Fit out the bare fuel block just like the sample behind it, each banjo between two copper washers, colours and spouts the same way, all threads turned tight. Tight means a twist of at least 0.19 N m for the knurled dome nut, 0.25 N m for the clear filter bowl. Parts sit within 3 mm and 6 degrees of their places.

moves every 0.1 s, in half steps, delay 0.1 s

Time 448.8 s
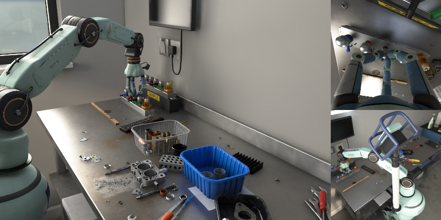C520 R464608603501600501535500406009t500488643i511506645m489508645e427528526

R500510502500506502500t499501500i501500500m503493497
R500512502498508500500
R500510502498510500500t500500501i496498498m503496498
R500510502500512500500
R500510502500512500500m502496498
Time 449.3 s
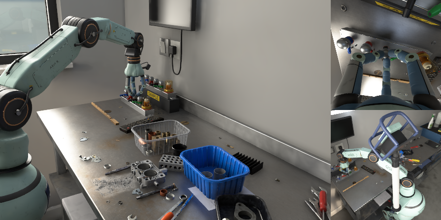C520 R464608603501600501530500405011t500487644i513507645m489509645e427528526

R500510500498514500500m502494498
R500512500498514502500
R500512500500514502500
R502512500500514500500
R502512500498514500500
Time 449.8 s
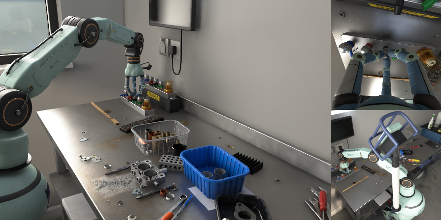C520 R464608603500600501518501402011t500487644i513507645m489509645e427528526

R502512500498512500500
R502512500498512500500i495499498m501495499
R500510500498514500500
R500510500500514502500t500502499m501494499
R500510500500514502500
